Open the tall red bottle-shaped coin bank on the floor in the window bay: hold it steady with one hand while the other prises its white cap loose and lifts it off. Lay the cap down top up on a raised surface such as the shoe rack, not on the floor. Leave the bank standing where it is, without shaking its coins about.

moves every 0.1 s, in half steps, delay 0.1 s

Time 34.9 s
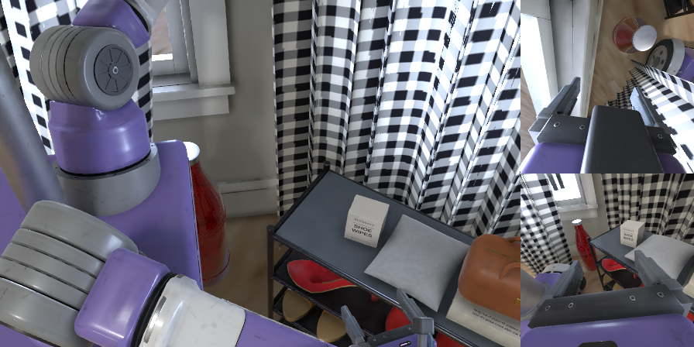C547 R542712363475527593596494528094e522633290 L418694517500600500516500401094e462594473

hold
L511514497502496504500
L527538495505488510500
L551556496510484507500
L569566499516482501500
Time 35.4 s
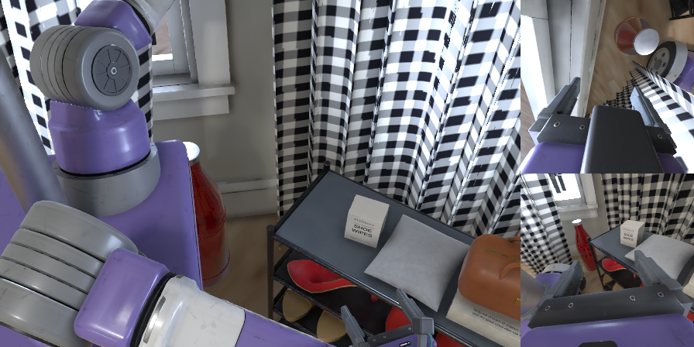C547 R542712363475527593596494528094e522633290 L424701517496600504523505403094e468598471

L581566505518482492500
L588564509521484484500
L589558510523486478500
L587550513522486474500e507518498
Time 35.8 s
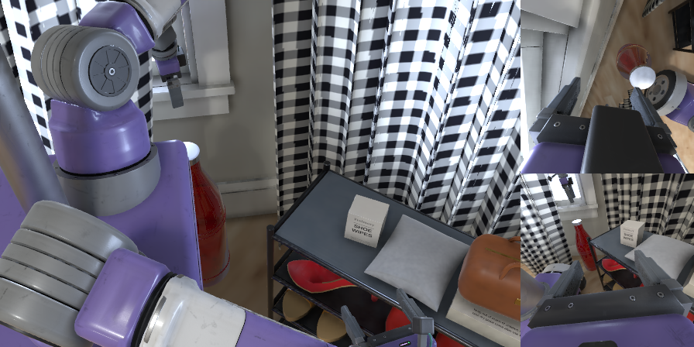C547 R542712363475527593596494528094e522633290 L443715518505598519536516408094e473602469

L581542513522484471500
L577536512522484471500
L567528513522482474500
L561524514522482474500
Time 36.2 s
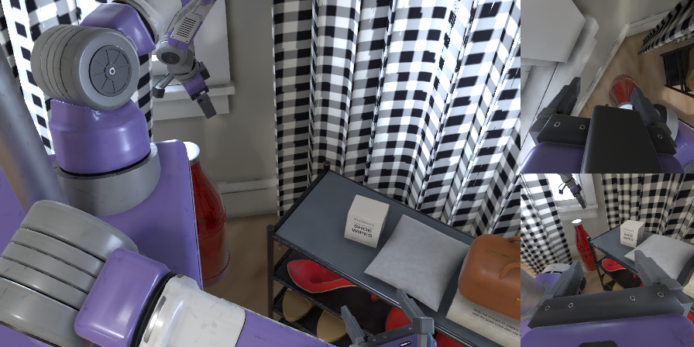C547 R542712363475527593596494528094e522633290 L460724520521591536552521417094e475608469

R495498506 L556518514522480474500
R485494516 L549514513523480475500
R475492526501498501500 L540510513522478477500
R467490535 L531506510521474478500e526536481
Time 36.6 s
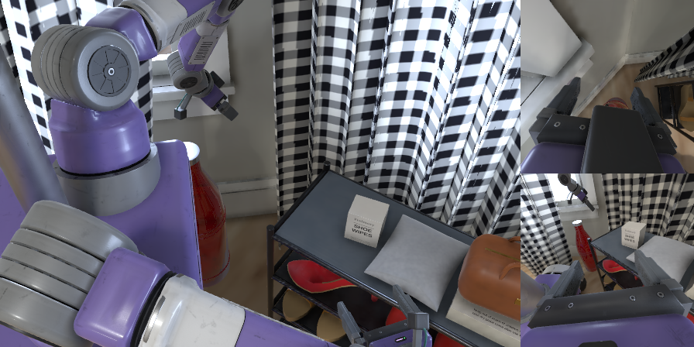C547 R539711366474526593596495528094e523632290 L470727523530579554568522430094e479615466

R462488541501498501500 L526502511521474481500e523530481
R459486544501498501500 L522502512521474481500e519530482
R456484549501496501500 L516500512519472482500
R455486551501496501500 L507500504518470484500
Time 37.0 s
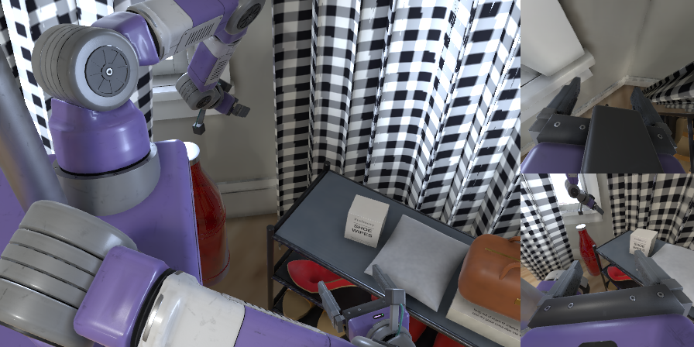C547 R530708376472525593595495530094e524630291 L475728525527565571584520449094e484622462

R456484549503498503500 L500494503518468487500
R455484548503498503500 L493494499515466490500
R455486548501496501500 L489494498515466490500
R455486548 L487496496515466490500
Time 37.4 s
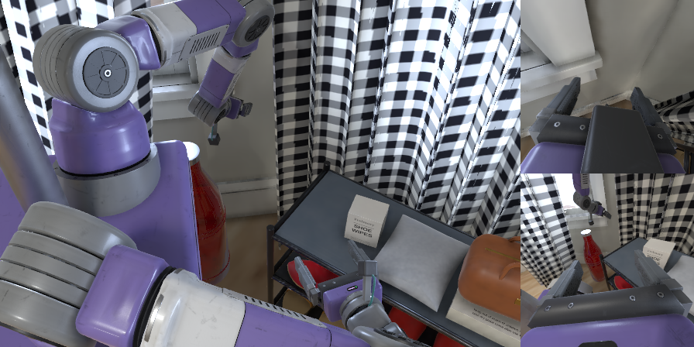C547 R521705387469523592595496532094e525629294 L474726525513554583595516474094e487625458

R455484548501498501500 L484494493515466492500
R456484549504496501500 L480494486513464495500
R456486549 L475492482510462495500
R453486550501496501500 L475492480508462497500
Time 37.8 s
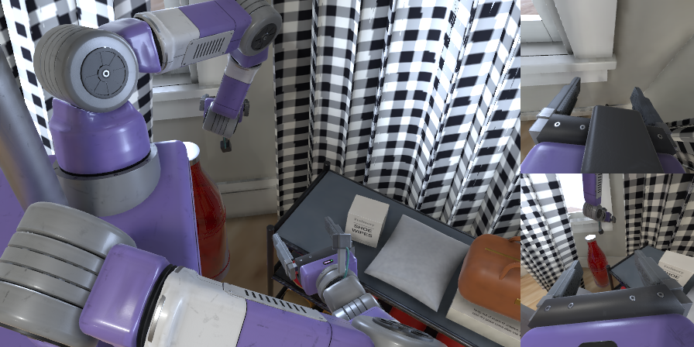C547 R511702399467521592594496534094e525631297 L470725523492545589599512502094e490627455

R453486547499496501500 L472492477508462497500
R453486547499494501500 L474492473508462497500
R453486550499492499500 L476490470507462498500
R453490550496492499500 L478486465504462501500
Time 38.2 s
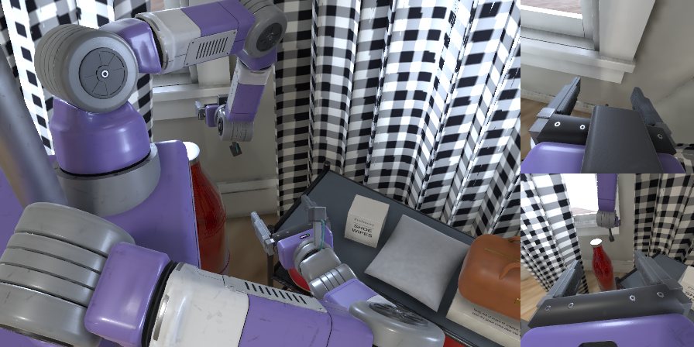C547 R500699409463522590592497539094e525633304 L464723517468541585595509531094e492626453

R452490548496490499500 L478484463504462501500
R453490547496490499500 L476484461504462501500
R453488547494490500500 L477482460506462503500
R453488547493490499500 L485476458506462503500
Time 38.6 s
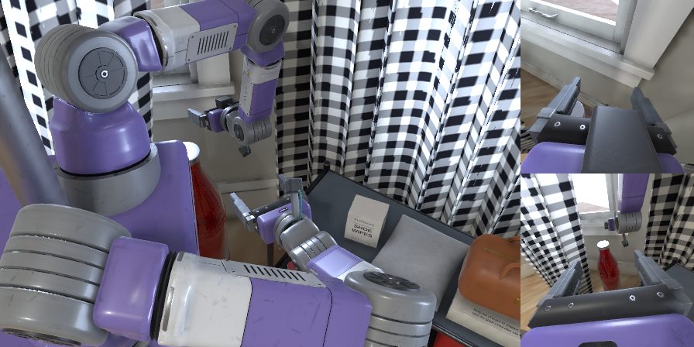C547 R490696420456525586589498546094e526632314 L459719508444537574581509557094e493623453

R452490548494490497500 L490468458504462504500
R452490548496490499500 L490464458504462504500
R453490547496490499500 L493458461507462504500
R456490547494490497500 L500448465509462505500
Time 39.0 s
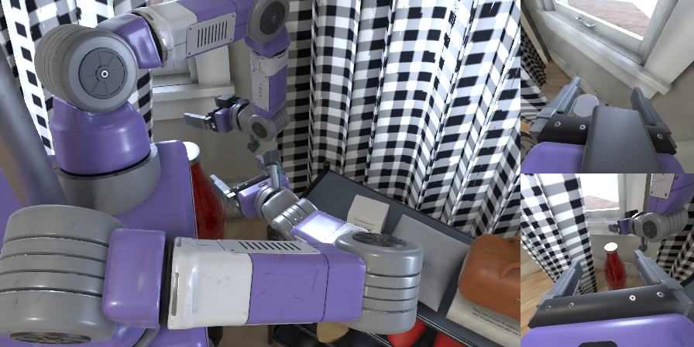C547 R479694431450529582585499553094e525631326 L457711499424533556561508579094e493619454

R459492541494492497500 L505438466510464507500
R463490537496494499500 L507432469510464507500
R471492531497494500500 L512430473513466507500
R477496525499494499500 L512434478512470508500
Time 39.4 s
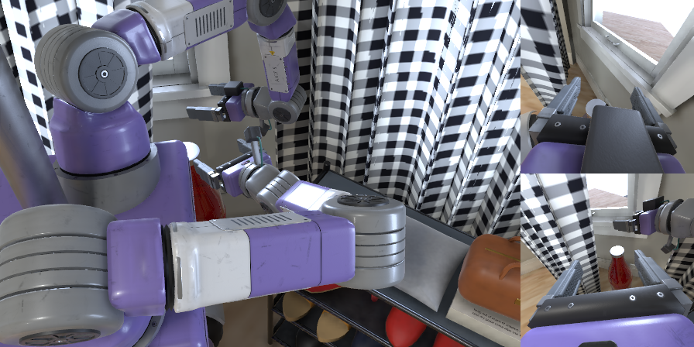C547 R471692439446532577582500557094e523628338 L459697492410526536538503593094e492611455

R483498515 L508454486509480505500
R495498506 L503480494
L501496499501498501500
hold
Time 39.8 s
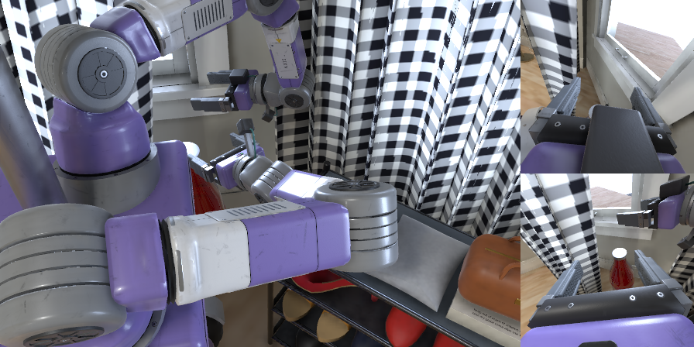C547 R469692441445533577581500559094e522628340 L460691490407522528529500596094e492609455

L499500501
R500502500 L499502501
R500512500e500508503 L500512500e501512499
R500526500e500520503 L500526500e501526499
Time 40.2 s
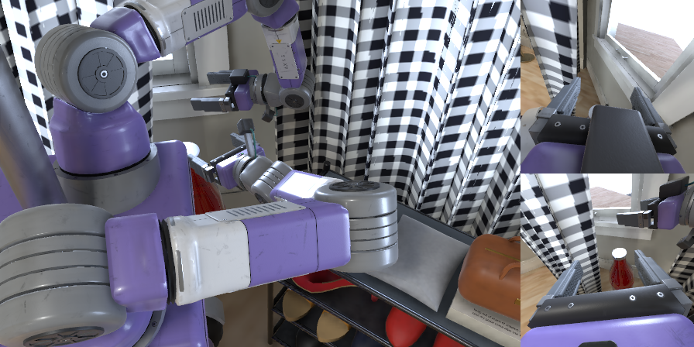C547 R469693441445533577581499558094e522629340 L460692490407522528529500596094e492610455

R500536500e500534500 L500536500e500536500
R500544500e499542501 L500544500e500544500
R500552500e499548501 L500552500e500552500
R500550500e499548501 L500550500e500550500
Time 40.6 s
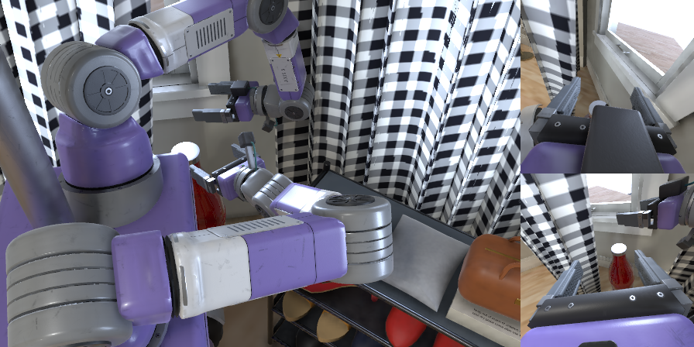C547 R469703441445533577581500558094e522638341 L460702490407522528529500596094e492620455

R500544500e500544500 L500542500e500544500
R500542500e500542500 L500542500e500542500
R499542499e500542500 L500544500e500544500
R500542500e500542500 L500542500e500542500
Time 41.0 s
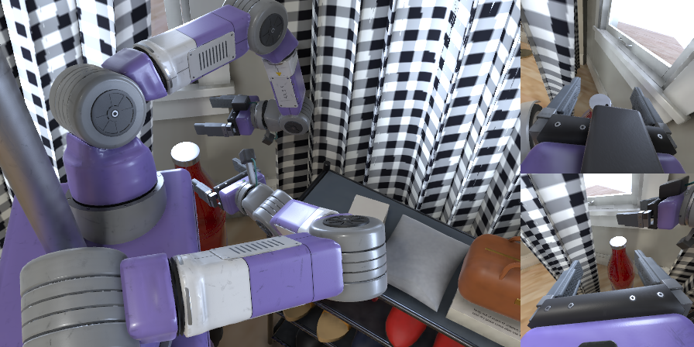C547 R469713441445533577581499558094e522647341 L460712490407522528529500596094e492630455

R500542500e500542500 L500540500e500540500
R500540500e500540500 L500540500e500540500
R500538500e501540499 L500540500e500540500
R500542500e500542500 L500542500e500542500
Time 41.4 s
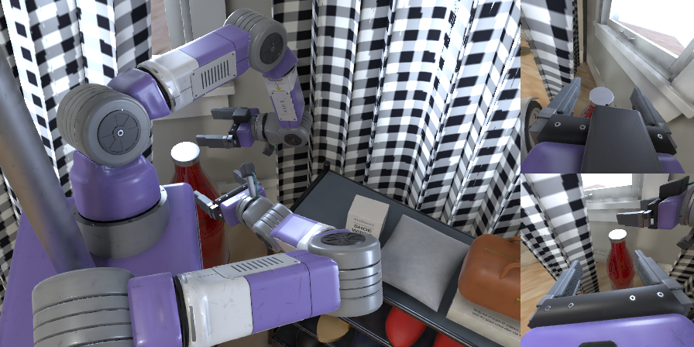C547 R469722441445533577581500558094e522657341 L460721490407522528529500596094e492639455

R500542500e500542500 L500540500e500540500
R500540500e500540500 L500540500e500540500
R500538500e501538499 L500538500e500538500
R500532500e503536497 L500532500e500532500
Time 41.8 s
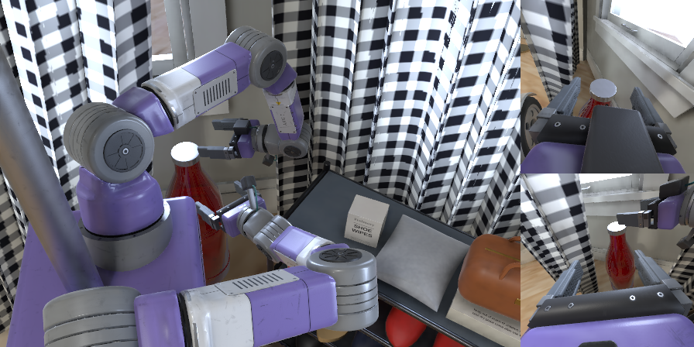C547 R469731441445533577581500558094e522666341 L460730490407522528529500596094e492648455

R500520500e503524497 L500520500e500522500
R500508500e501510499 L500508500
hold
hold
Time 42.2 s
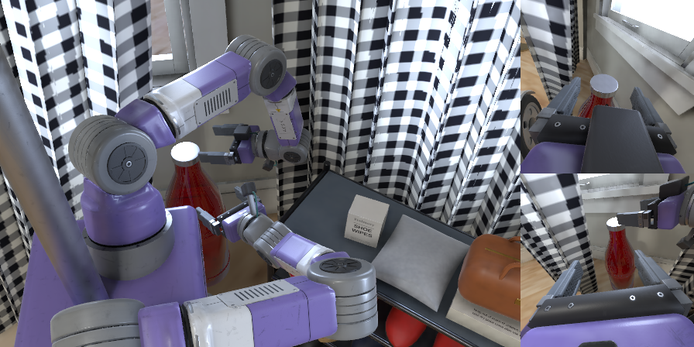C547 R469733441445533577581500558094e522669340 L460732490407522528529500596094e492650455

hold
hold
L489524503500498500500
L476550508500496500500
L464572512500494500500
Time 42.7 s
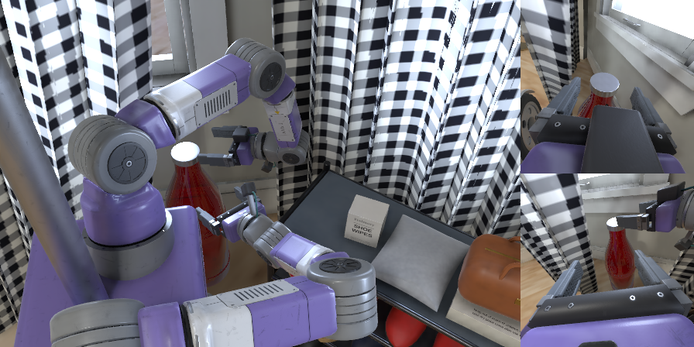C547 R469734441445533577581500558094e522669340 L458738491406522527527500596094e491655456

L458584513500492500500
L456584511500492500500
L458578513500492500500
L456560511500492500500
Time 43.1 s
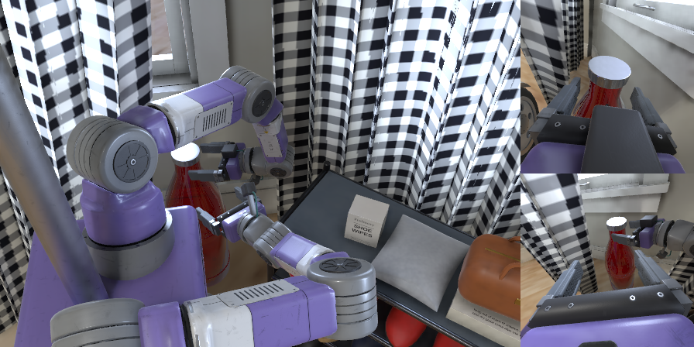C547 R469734441445533577581500558094e522669340 L448755494404521521521500598094e485674458

L456540508500494500500
L463522507499496499500
L470512505499496499500
L482504502
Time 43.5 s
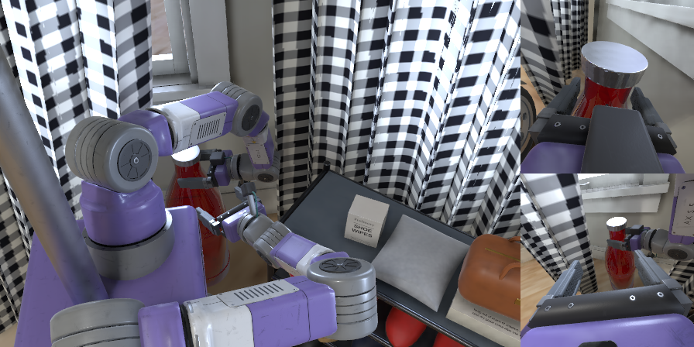C547 R469734441445533577581500558094e522669340 L440761495404522516517501599094e480680460

L494502500
hold
hold
L500500500500500500460
L500500500500500500460
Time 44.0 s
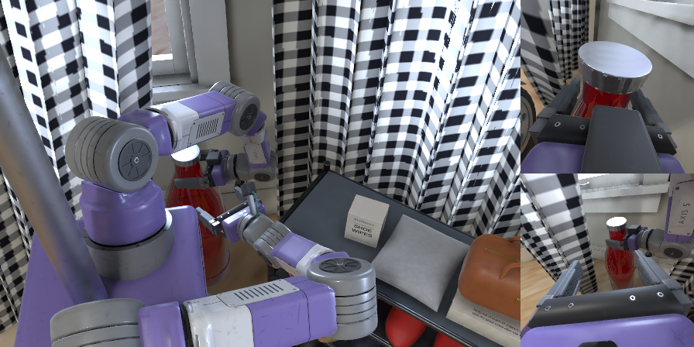C547 R469734441445533577581500558094e522669340 L439762495404522516517501599094e479680460

L500500500500500500460
L500500500500500500460
R497500503 L500500500500500500490
R486498520499502499500 L503500497503504500490
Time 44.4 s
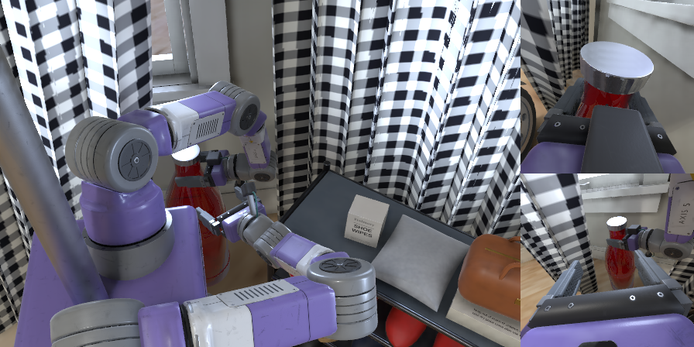C547 R469734442445533577581500558094e522669341 L439762495404522516517501599082e479680460

R473496543497506497500 L505498494503506500490
R458492562497508497500 L508498491503510500500
R449490575496510496500 L509496487504514501500
R449492578496512496500 L511496483506514500500
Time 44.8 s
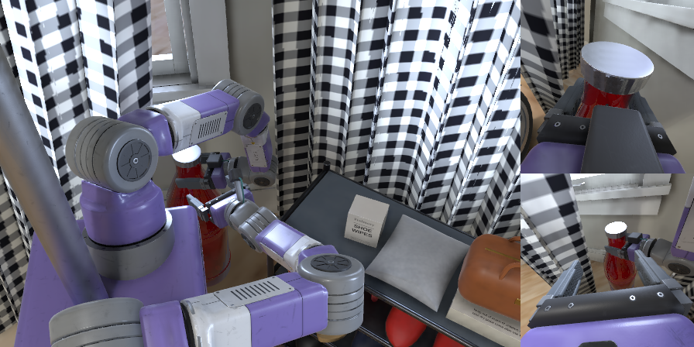C547 R461732455450536579584499554094e517677347 L441761493405521524524498597082e483678458

R451492575497510494500 L511496483504514501500
R458492565497510494500e453544541 L508498486503510500500
R463494554497508497500e462518541 L503498491500506500500
R474494542499506499500e472498539 L501500496500502500500
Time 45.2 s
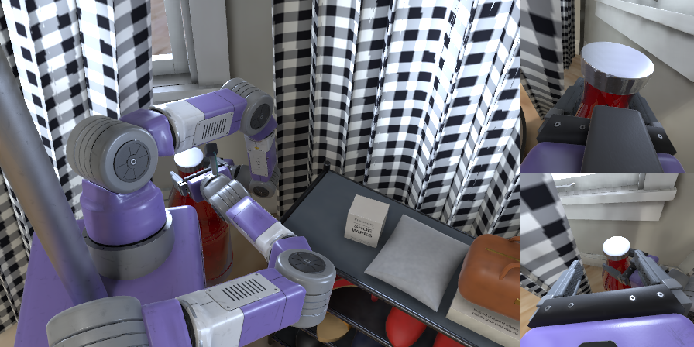C547 R451731469456540581587498548094e508685357 L442761490408520532532495595082e487676456

R483496530500506497500e480492530
R491498516
R496500504
hold
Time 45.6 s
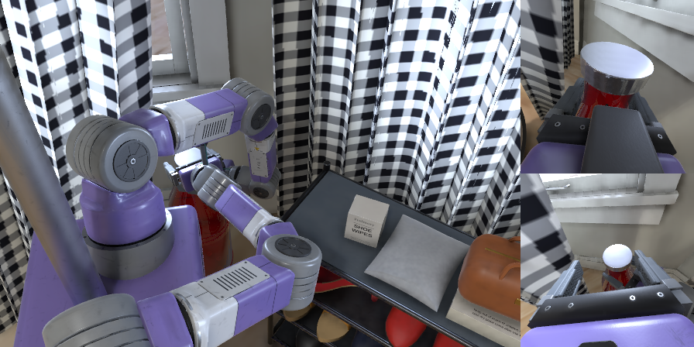C547 R449730473459540582589497546094e505684361 L442761490408520533532495595082e487676456

hold
R495512523494500497500
R493528546489502495500
R492534558487504493500
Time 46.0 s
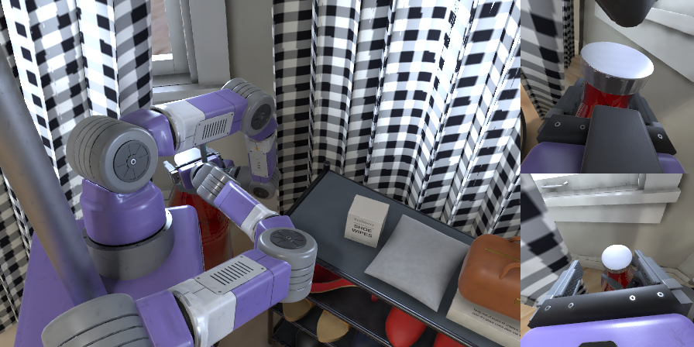C547 R448733478460545580589497546094e501680368 L442761490408520532532495595081e487676456

R492536558487504493500
R490534551489504495500
R493532540493502496500
R495528526
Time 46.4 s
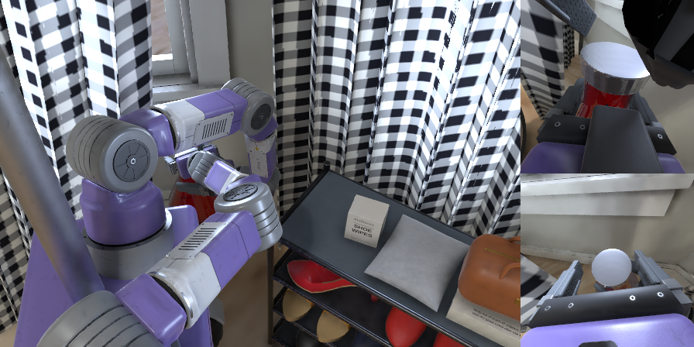C547 R446741489463552577590498544094e485671382 L442761490408520533532495595081e487676456

R498522514499502499500
R499514504
R500504503
hold
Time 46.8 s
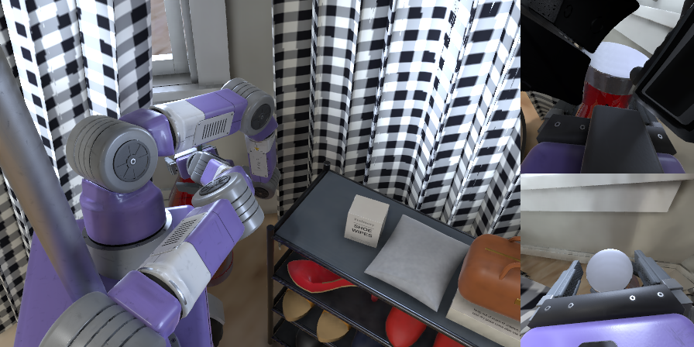C547 R445744491464553577590498543094e481672385 L442761490408520532532495595081e487676456

R500500500
R501500499500500500460
R500500500500500500460
R500500500500500500460
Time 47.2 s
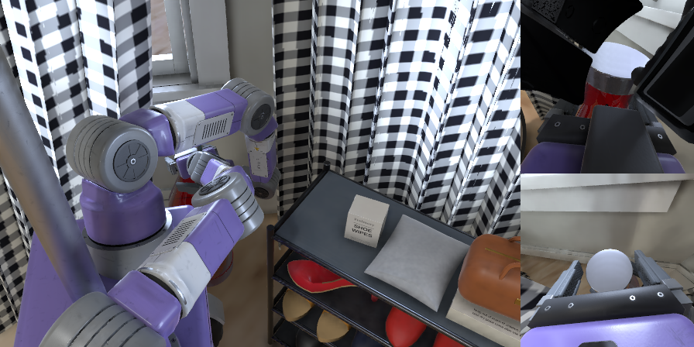C547 R446744491464553577590498543092e481672385 L442761490408520532532495595081e487676456

R500500500500500500460
R500500500500500500460
R499500499500500500490
R499500499500500500490
